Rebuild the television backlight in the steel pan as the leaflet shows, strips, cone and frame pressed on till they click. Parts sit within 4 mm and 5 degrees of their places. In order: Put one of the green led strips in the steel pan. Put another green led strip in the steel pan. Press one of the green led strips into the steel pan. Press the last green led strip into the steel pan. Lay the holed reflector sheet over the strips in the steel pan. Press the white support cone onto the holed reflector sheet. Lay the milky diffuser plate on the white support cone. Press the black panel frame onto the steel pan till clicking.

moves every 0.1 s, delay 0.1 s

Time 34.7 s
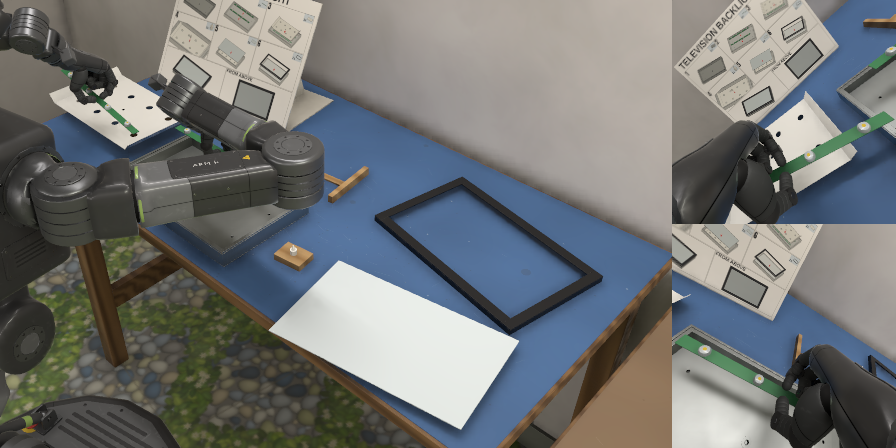C539 R443720580491599511569499572002t518534606i519558607m506544566r490542559l479541553e484672498 L370715625500600500431500428002t518466606i519442608m506456566r490459559l479459554e274670605

hold
hold
R500504499
R500510499
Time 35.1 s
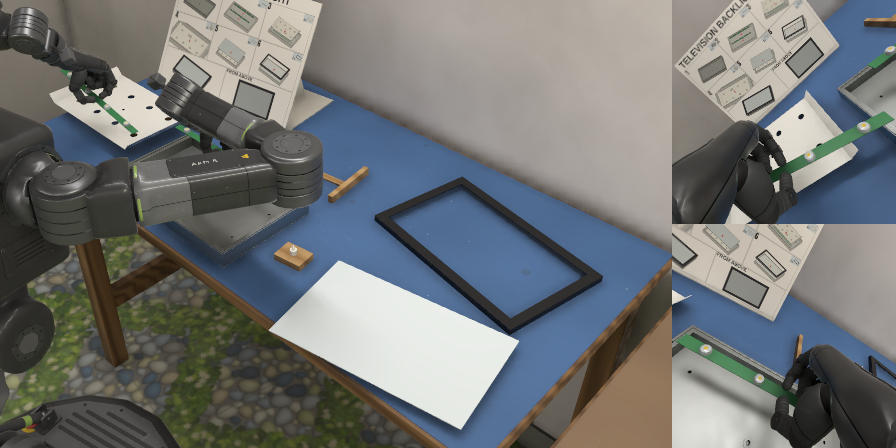C539 R443720580491599511569499572001t518534606i518558608m506544566r490542559l479541553e484672498 L370715625500600500431500428002t518466606i519442608m506456566r490459559l479459554e274670605

R500519499
R500526498
R500531498
R500530498501499500500
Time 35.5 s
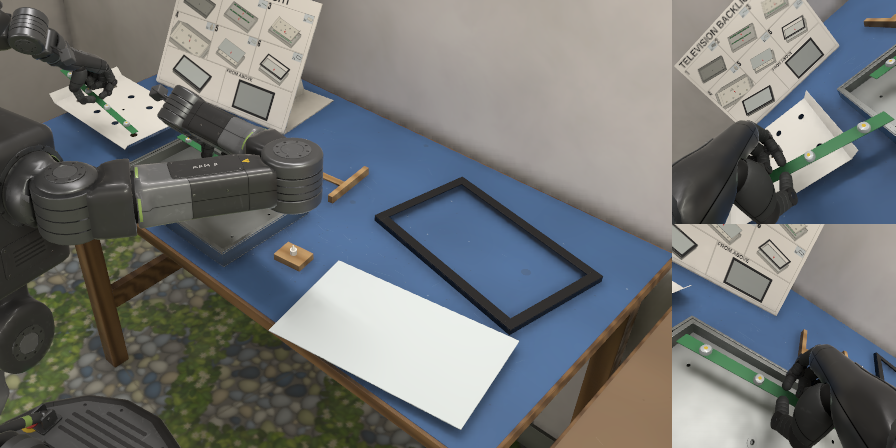C539 R443730580491599510569499572001t518534606i518558608m506544566r490542559l479541553e483677498 L370715625500600500431500428002t518466606i519442608m506456566r490459559l479459554e274670605

R500522498
R500514498
R500506499
hold
